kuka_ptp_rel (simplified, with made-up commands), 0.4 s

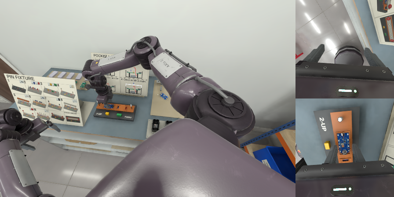R joints 88 28 -114 65 -67 9 96, 582 -222 68, 0 0 -100, 56 -83 0, 40. L joints 39 -8 1 63 -30 -104 33, 622 129 106, 0 0 -100, 0 -100 0, 110. Torso joints 777. Base. Head -49 52. Camera 107 -58 681, 40 -47 -79, -76 -65 0

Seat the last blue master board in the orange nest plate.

R: PTP_REL {A1 4.81, A2 12.61, A3 -4.19, A4 11.47, A5 0.71, A6 1.35, A7 -21.93}
R: GRIP(43.0)
L: PTP_REL {A1 0.08, A2 0.05, A3 -0.01, A4 -0.21, A5 0.02, A6 0.13, A7 -0.02}
